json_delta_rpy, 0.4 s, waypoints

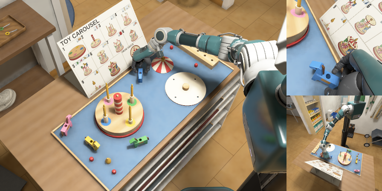R 381 -563 48, -1 17 -98, 100 -5 -2, 20, tips 15 23 124, 15 71 126, 7 44 74, -10 41 66, -21 39 59. Base. Camera 392 365 1193, -1 -56 -83, -100 2 1

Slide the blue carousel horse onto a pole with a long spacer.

{"arm": {"position": {"x": 0.2, "y": -0.5, "z": -0.1}, "rotation": {"roll": -0.1, "pitch": -0.1, "yaw": 0.0}, "grip": 0.13, "thumb": {"thumb_x": 0.0, "thumb_y": 5.0, "thumb_z": 0.0}, "index": {"index_x": -1.0, "index_y": -5.0, "index_z": 0.0}, "middle": {"middle_x": 0.0, "middle_y": 0.2, "middle_z": -0.7}, "ring": {"ring_x": 0.0, "ring_y": 0.1, "ring_z": -0.8}, "little": {"little_x": 0.3, "little_y": -0.1, "little_z": 0.0}}, "base": {"forward": 0.0, "left": -0.1, "turn_left": 0.0}}
